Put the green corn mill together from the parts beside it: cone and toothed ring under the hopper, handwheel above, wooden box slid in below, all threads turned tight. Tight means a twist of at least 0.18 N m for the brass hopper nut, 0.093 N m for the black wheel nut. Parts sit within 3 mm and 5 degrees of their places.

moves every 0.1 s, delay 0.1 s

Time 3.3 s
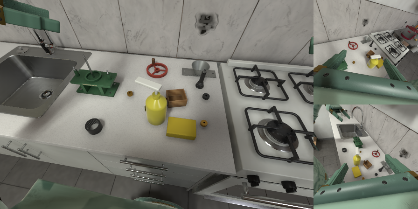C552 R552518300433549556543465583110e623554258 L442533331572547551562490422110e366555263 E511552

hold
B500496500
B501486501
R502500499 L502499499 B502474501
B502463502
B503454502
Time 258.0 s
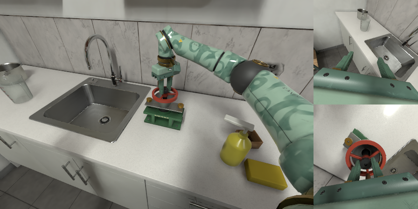C538 R508587379500600500418501443041e561544332 L378561302453550573584500554071e377578213 E472538

R500500499500498500500
R501500499500482500500
R501500499500461499500
R500499499500450499500
R499499500500447500500
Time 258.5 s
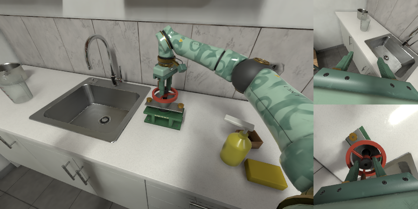C538 R508587379501600501446501416040e561543331 L378561302453550573584500554071e377578213 E472538

R500500500500447500500
R501499499500448499500
R501499499500448499500
R500499500500448500500
R500499500500448500500
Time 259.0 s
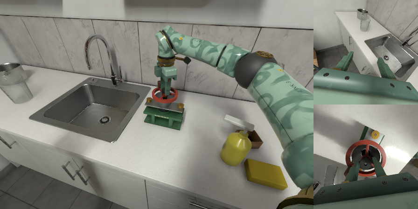C538 R508587379501600501543500410040e562539331 L378561302453550573584500554071e377578213 E472538

R500499500500448500500
R500500499500448499500
R500499499500447499500
R500499499500447500500
R500499500500447500500
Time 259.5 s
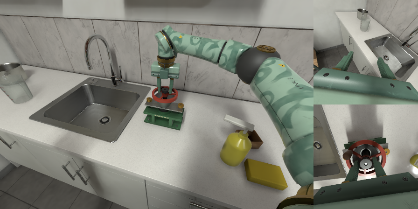C538 R508587379501600500600499498040e562535331 L378561302453550573584500554071e377578213 E472538

R501500500500447500500
R500500499500448500500
R500499499500448499500
R500499500500447499500
R500499500500447500500
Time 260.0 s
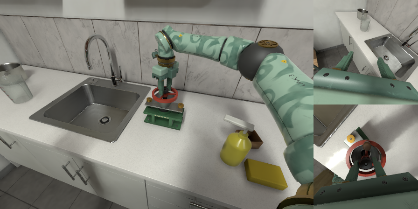C538 R508587379501600500555499583040e561532331 L378561302453550573584500554071e377578213 E472538

R500499500500447500500
R501500499500447500500
R500500499500447500500
R500499500500448499500
R500499500500448499500
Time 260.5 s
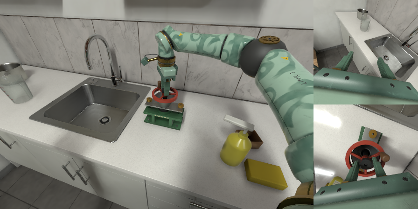C538 R508587379501600501459500591040e561529330 L378561302453550573584500554071e377578213 E472538

R501499499500447500500
R501499499500449500500
R501499500500465499500
R500500500500486500500
hold
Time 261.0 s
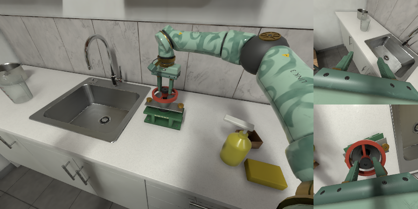C538 R508587379500600501409500541040e561528330 L378561302453550573584500554071e377578213 E472538

hold
R500499499500501500482
hold
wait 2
R500499500500501500500
R500499500500518500490
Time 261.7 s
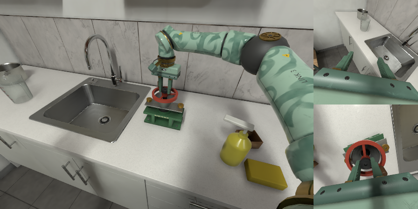C538 R508587379500600501409500541029e561528330 L378561302453550573584500554071e377578213 E472538

R500499500500540500500
R500499500500550500500
R500499500500552501500
R500499500500553501500
R500499499500552501500
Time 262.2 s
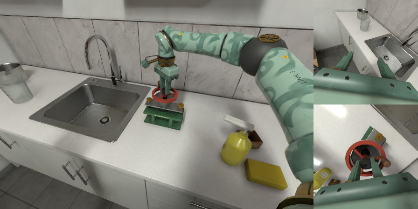C538 R508587379501600500466500594029e561530330 L378561302453550573584500554071e377578213 E472538

R500499499500552501500
R500499499500553501500e502509501
R500499499501552501500
R500499499501552501500
R500500499501553501500
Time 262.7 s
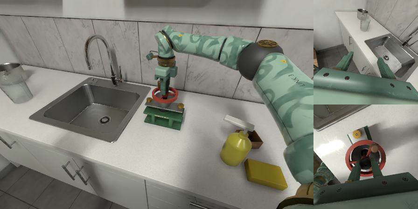C538 R508587379501600500561499579029e561533331 L378561302453550573584500554071e377578212 E472538

R500500499501553501500
R500500499501553501500
R500500499501552501500
R500500499501552501500
R500500499501553501500
